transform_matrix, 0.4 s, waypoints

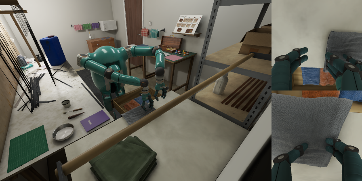R 549 148 844, 22 3 -97, -27 96 -4, 45, tips 0 -32 145, 12 31 147, -12 31 146. L 574 252 933, 9 3 -100, 16 -99 -1, 45, tips 0 31 146, 12 -31 147, -12 -31 147. Base. Camera 1234 -272 1554, -76 35 -54, 45 89 -5
right matrix: -0.936 -0.271 0.224 0.549 -0.272 0.962 0.026 0.148 -0.222 -0.037 -0.974 0.844; gripper: 0.045; thumb: 0.000 -0.032 0.145; index: 0.012 0.031 0.147; middle: -0.012 0.031 0.146
left matrix: 0.983 0.158 0.090 0.574 0.156 -0.987 0.026 0.252 0.093 -0.012 -0.996 0.933; gripper: 0.045; thumb: 0.000 0.031 0.146; index: 0.012 -0.031 0.147; middle: -0.012 -0.031 0.147
base: 0.000 0.000 0.000

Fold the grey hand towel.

right matrix: -0.940 -0.272 0.208 0.545 -0.273 0.962 0.022 0.145 -0.206 -0.036 -0.978 0.858; gripper: 0.048; thumb: 0.000 -0.031 0.145; index: 0.012 0.039 0.148
left matrix: 0.983 0.158 0.094 0.581 0.156 -0.987 0.027 0.250 0.097 -0.012 -0.995 0.932; index: 0.012 -0.030 0.147; middle: -0.012 -0.030 0.147
